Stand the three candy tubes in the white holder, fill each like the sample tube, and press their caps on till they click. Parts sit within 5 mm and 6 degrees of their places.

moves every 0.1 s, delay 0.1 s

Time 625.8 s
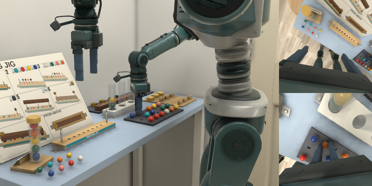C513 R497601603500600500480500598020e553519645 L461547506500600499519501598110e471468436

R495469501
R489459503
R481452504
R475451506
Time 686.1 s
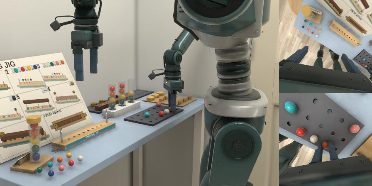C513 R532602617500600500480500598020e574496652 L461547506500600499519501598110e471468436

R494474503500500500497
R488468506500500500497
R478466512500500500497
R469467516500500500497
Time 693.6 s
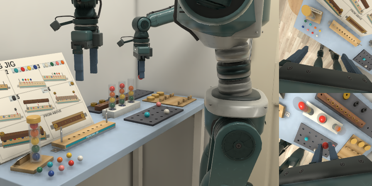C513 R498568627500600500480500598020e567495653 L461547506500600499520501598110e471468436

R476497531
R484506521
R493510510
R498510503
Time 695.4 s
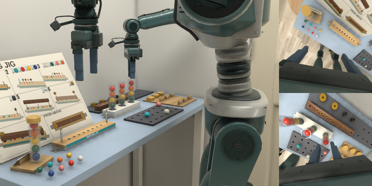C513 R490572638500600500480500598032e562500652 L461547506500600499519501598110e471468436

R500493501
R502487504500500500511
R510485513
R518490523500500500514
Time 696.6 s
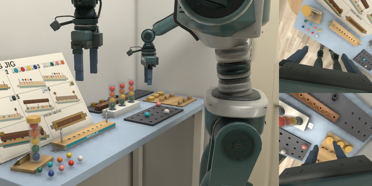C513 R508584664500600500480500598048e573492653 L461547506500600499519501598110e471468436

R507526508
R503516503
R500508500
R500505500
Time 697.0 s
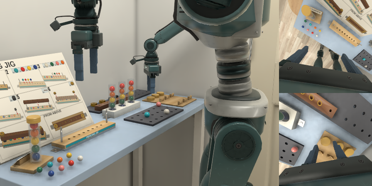C513 R511595668500600500480500598048e571496652 L461547506500600499519501598110e471468436

R500503500
R500502500
hold
hold
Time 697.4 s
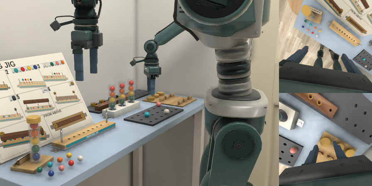C513 R511596668500600500480500598048e570497652 L461547506500600499519501598110e471468436

hold
R500507500
R501513500
R501517500
R500515501
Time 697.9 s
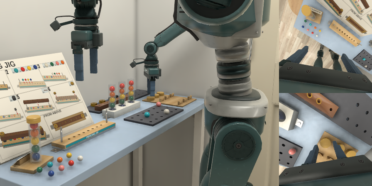C513 R511598668500600500480500598048e570499652 L461547506500600499519501598110e471468436

R500509500
R500503500
hold
R500500500500500500478
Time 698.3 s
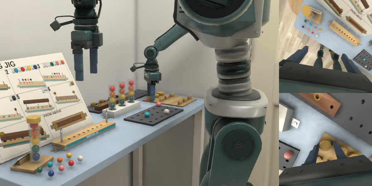C513 R512603668500600500480500598048e568501652 L461547506500600499520501598110e471468436

hold
hold
hold
R500499500
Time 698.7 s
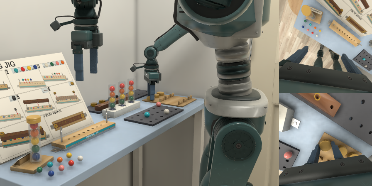C513 R512603668500600500480500598037e568501652 L461547506500600499519501598110e471468436

R500492500
R500483500
R498471497
R494463492
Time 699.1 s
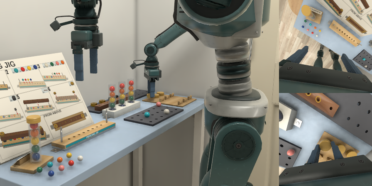C513 R512600668500600500480500598037e569499652 L461547506500600499519501598110e471468436

R488458483
R482459474
R478461469
R477463468
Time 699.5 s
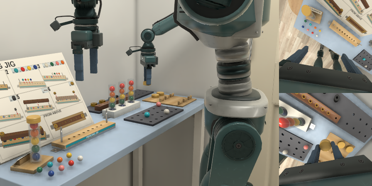C513 R506581660500600500480500598037e573492653 L461547506500600499519501598110e471468436

R477465467
R476467465
R473473462e481510501
R471480459e473517499
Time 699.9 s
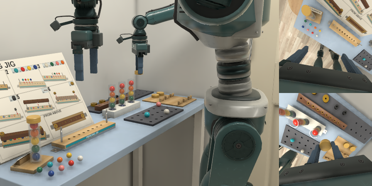C513 R496566646500600500480500598037e570493653 L461547506500600499519501598110e471468436

R469489456e468523497
R470497455e463526494
R469499455e459524491
R469500455
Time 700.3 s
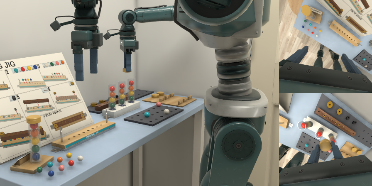C513 R484562627500600500480500598037e557501652 L461548506500600499519501598110e471468436

R471500458
R475501464
R484504476
R492507487
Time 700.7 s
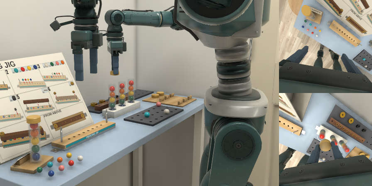C513 R473563611500600500480500598037e541510646 L461547506500600499519501598110e471468436

R496506495
R498504498
R499502498
hold
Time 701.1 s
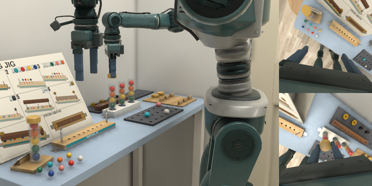C513 R471565609500600500480500598037e538512644 L461547506500600499520501598110e471468436

hold
R500500500
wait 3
R500508501
R500516501
R500518501
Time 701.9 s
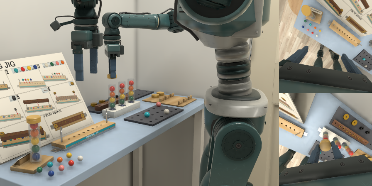C513 R471566609500600500480500598037e538512644 L461547506500600499519501598110e471468436

R500515501
R500511500
R500509499
R500508500
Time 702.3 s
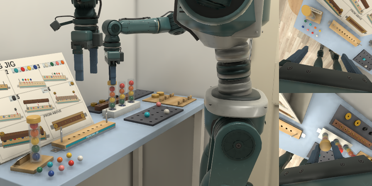C513 R471572609500600500480500598037e538515643 L461547506500600499519501598110e471468436

R500509501
R500511501
R501513500
R501513500
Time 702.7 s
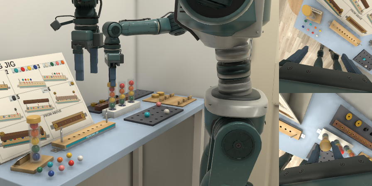C513 R471574609499600500480500598037e538515643 L461547506500600500519501598110e471468436

hold
R502513501
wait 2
R502508501
R502502501
R502498501
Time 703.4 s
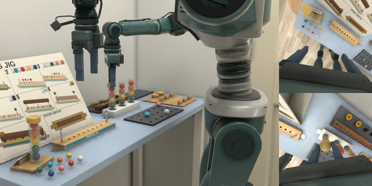C513 R471574609499600500480500598037e538515643 L461547506500600500520501598110e471468436

R501495500
R500493500
R500494500
R500497500
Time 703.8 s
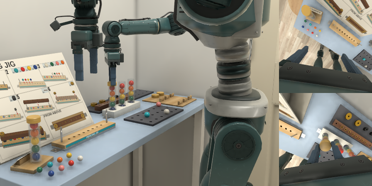C513 R471573609500600500480500598037e538515643 L461547506500600499520501598110e471468436

hold
hold
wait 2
R500503500
R500506500
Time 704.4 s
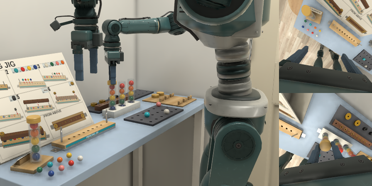C513 R471572609500600500480500598037e538515643 L461547506500600499519501598110e471468436

R500507500
R500504500500500500510
R500501500500500500508
hold
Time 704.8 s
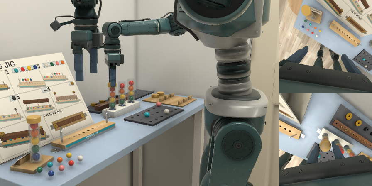C513 R471574609500600500480500598045e538515643 L461547506500600499519501598110e471468436

hold
R500499500
R500492500
R502483503
R509480515
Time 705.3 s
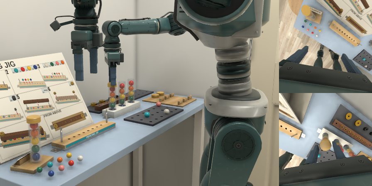C513 R471572609500600500480500598045e538515643 L461547506500600499519501598110e471468436

R518483528
R526490540
R531496546500500500503
R533499549
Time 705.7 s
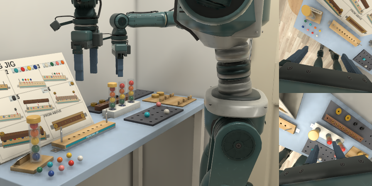C513 R479566622500600500480500598045e547509648 L461547506500600499520501598110e471468436

R533500549
R532504549
R532509549
R531516548
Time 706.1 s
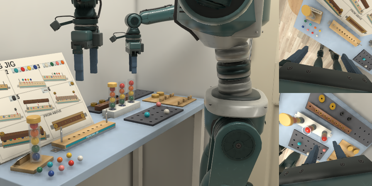C513 R493567642500600500480500598048e564498652 L461547506500600499519501598110e471468436

R530522546
R529526544
R529527544
R529527544
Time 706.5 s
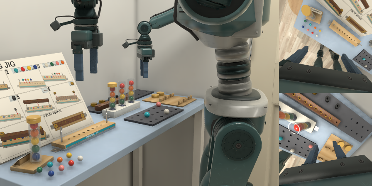C513 R505576661500600500480500598048e573490653 L461547506500600499519501598110e471468436

R528528542
R525530537
R520531530
R511526518
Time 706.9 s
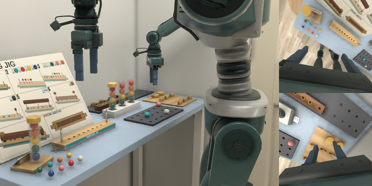C513 R516588678500600500480500598048e573491653 L461547506500600499519501598110e471468436

R505519507
R501511501
R500507500
hold
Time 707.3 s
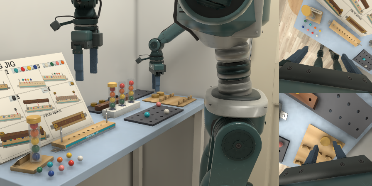C513 R518595681500600500480500598048e571496652 L461547506500600499519501598110e471468436

R500502500
hold
hold
hold
R499507500
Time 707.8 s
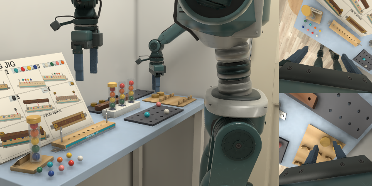C513 R518596681500600500480500598048e571496652 L461547506500600499519501598110e471468436

R499514499
R499518499
R500516500
R500510500
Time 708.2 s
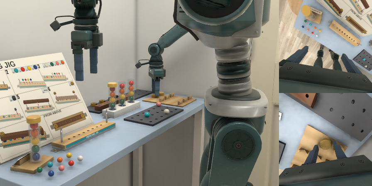C513 R517602681500600500480500598048e569500652 L461547506500600499520501598110e471468436

hold
hold
R500500500500500499478
hold
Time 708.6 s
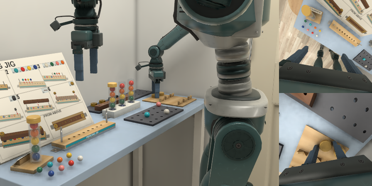C513 R517603681500600500480500598048e569502652 L461547506500600499520501598110e471468436

R500500500500500500500
hold
R500499500
R500492500
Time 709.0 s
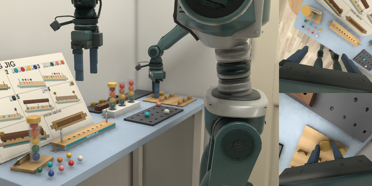C513 R518603681500600500480500598037e568502652 L461547506500600499519501598110e471468436

R499482499
R496470495
R492462487
R484462476
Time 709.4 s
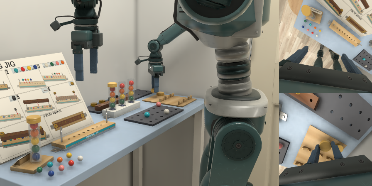C513 R516594680500600500480500598037e571497652 L461547506500600499519501598110e471468436

R477468465
R473472459
R473473458
R472473458
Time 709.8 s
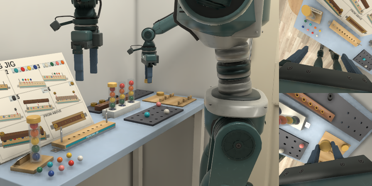C513 R507581665500600501480499598037e573491653 L461547506500600499519501598110e471468436

R472474458
R472474458e485508501
R472474458e480511500
R471476457
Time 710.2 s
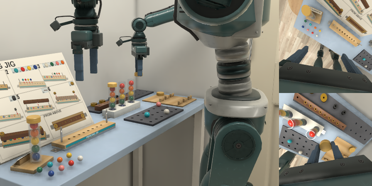C513 R496569648500600501480499598037e569494653 L461547506500600499519501598110e471468436

R472481456
R472488458
R475495462
R483502473
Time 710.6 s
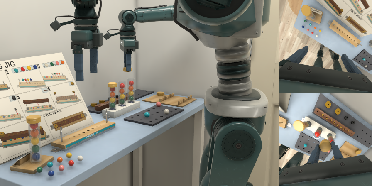C513 R484562630500600500480500598037e558501652 L461547506500600499519501598110e471468436

R491506485
R496507494
R498505497
hold
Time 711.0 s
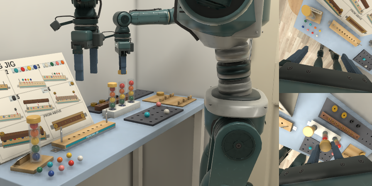C513 R481564624500600500480500598037e551506650 L461547506500600499520501598110e471468436

R499501499
hold
hold
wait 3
R500509500
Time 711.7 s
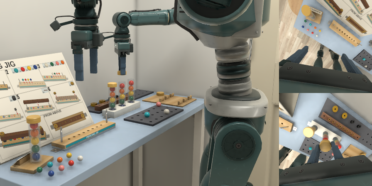C513 R480565623500600500480500598037e550506649 L461547506500600499519501598110e471468436

R500517500
R500519500
R500515501
R500512500
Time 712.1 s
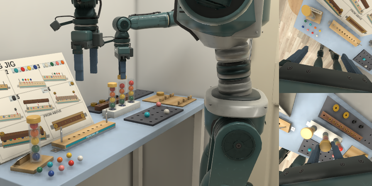C513 R480570623500600500480500598037e550508649 L461547506500600499519501598110e471468436

R500510500
R500509500
R500509501
R501510500
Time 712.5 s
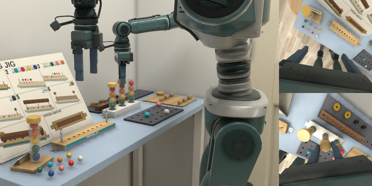C513 R480574624500600500480500598037e550509648 L461547506500600499519501598110e471468436

R501513500
R501513500
hold
hold
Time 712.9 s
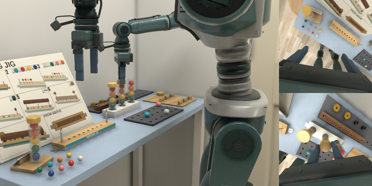C513 R480574624499600501480499598037e550509648 L461547506500600500519500598110e471468436

R502507500
R503502500
R502498500
R501494500
R500493500
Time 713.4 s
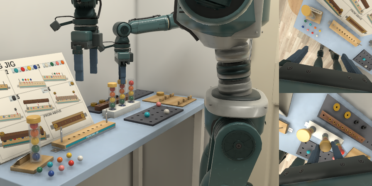C513 R480574624500600500480500598037e550509649 L461548506500600499520501598110e471468436

R501494500
hold
R500498500
hold
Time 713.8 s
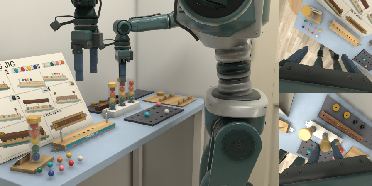C513 R480572624500600500480500598037e551509649 L461547506500600499520501598110e471468436

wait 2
R500504500
R500507500
R500507500
R500504500500500500510
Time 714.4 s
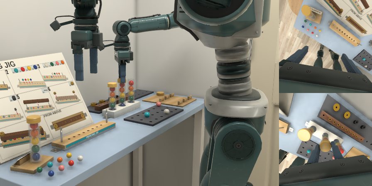C513 R480573624500600500480500598037e550509649 L461547506500600499519501598110e471468436

R500501500500500500508
hold
hold
R500499500
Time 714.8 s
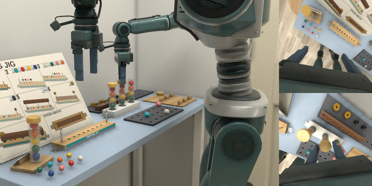C513 R480574624500600500480500598045e550509648 L461547506500600499519501598110e471468436

R500492500
R502484502500501500500
R508481512500504500500
R516482524500508500503
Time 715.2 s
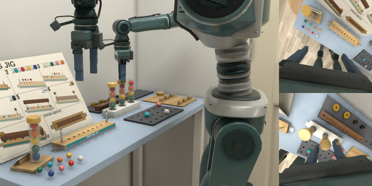C513 R480571624500600500481500598045e551508649 L461547506500600499519501598110e471468436

R524489537500511500500
R529497544500513500500
R531504547500514500500
R530509547500515500500
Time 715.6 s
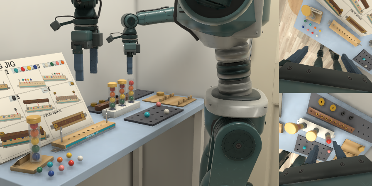C513 R489566638500600500495500600048e562499652 L461547506500600499520501598110e471468436

R529514545500515500500
R529518544500514500500
R529520544500513500500
R529520545500514500500
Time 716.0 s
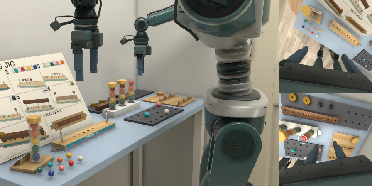C513 R501572657500600500516500599048e572491653 L461547506500600499519501598110e471468436

R529521544500514500500
R529521544501514500500
R529521544501514500500
R528521543500513500500
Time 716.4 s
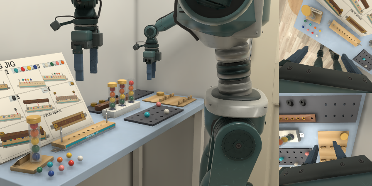C513 R513581675500600500536500593048e575488653 L461547506500600499519501598110e471468436

R525524537500511500500
R520526529501509500500
R511523516501506500500
R504517506
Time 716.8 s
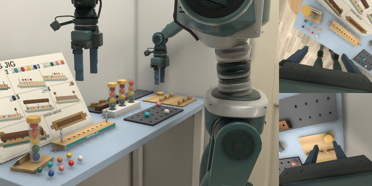C513 R523590691500600500551501586048e573493653 L461547506500600499519501598110e471468436

R500510501
R500506500
R500504500
hold
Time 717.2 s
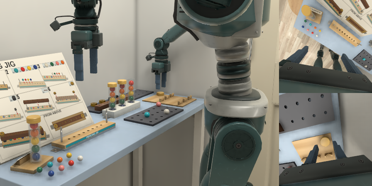C513 R524595693500600500553500585048e571497652 L461547506500600499519501598110e471468436

hold
R500500500
hold
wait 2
R499506499
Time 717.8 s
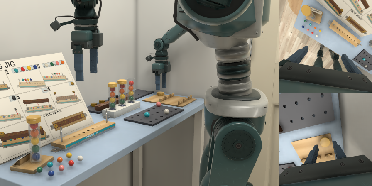C513 R524596693500600500553500585048e571498652 L461547506500600499519501598110e471468436

R499513499
R500517499e491511500
R500515501
R499508501500500500500
